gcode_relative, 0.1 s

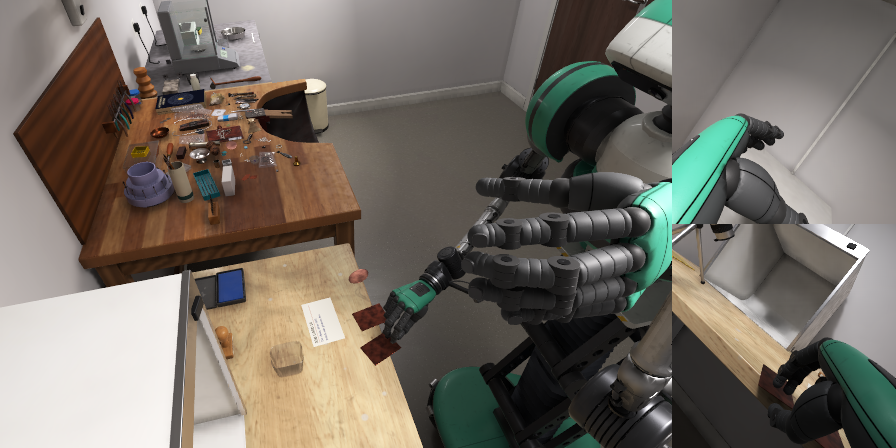R 423 -63 8, 56 29 -77, 68 36 64, 17, tips 16 32 123, 23 64 125, 6 65 125, -10 40 65, -21 39 59. L 498 266 660, 86 -50 -11, -50 -81 -31, 96, tips 15 12 123, 21 -106 124, 4 -106 125, -13 -107 122, -28 -104 102. Camera 645 467 854, -13 -74 -66, -97 22 -5

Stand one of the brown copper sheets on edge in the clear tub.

T1 G91 G1 X3.3 Y1.6 Z-1.1 A0.0 B0.0 C0.0 S27.1
